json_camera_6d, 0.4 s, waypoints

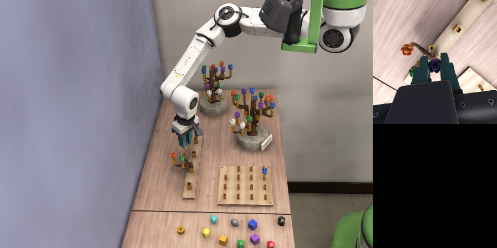R -4 70 1572, -1 70 71, 72 -49 49, 20. Base. Camera 1149, -10 -79 -60
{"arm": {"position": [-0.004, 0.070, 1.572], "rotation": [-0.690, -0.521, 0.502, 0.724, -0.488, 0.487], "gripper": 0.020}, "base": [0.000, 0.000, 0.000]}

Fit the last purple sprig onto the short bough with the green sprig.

{"arm": {"position": [-0.016, 0.067, 1.576], "rotation": [-0.689, -0.521, 0.504, 0.725, -0.485, 0.489], "gripper": 0.000}, "base": [0.000, 0.000, 0.000]}
